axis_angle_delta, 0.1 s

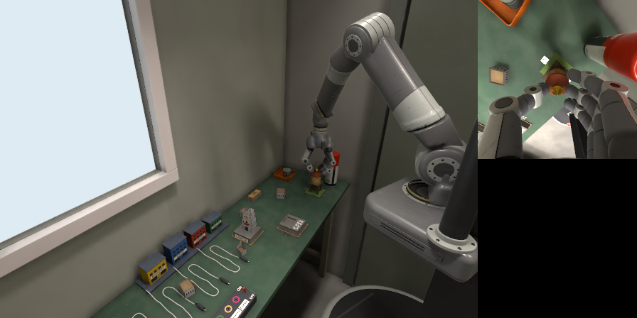R 538 -35 795, 0 -1 -100, -47 -88 0, 28, tips 0 -27 176, 30 24 178, 0 25 178, -30 24 178. Camera -240 778 1361, 80 -42 -42, -48 -87 -5

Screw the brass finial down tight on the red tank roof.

position: 0.0 0.0 0.0; rotation: 0.02 0.00 1.00 25.5; gripper: 2.9; thumb: 0.0 0.0 0.0; index: 0.0 0.0 0.0; middle: 0.0 0.0 0.0; ring: 0.0 0.0 0.0
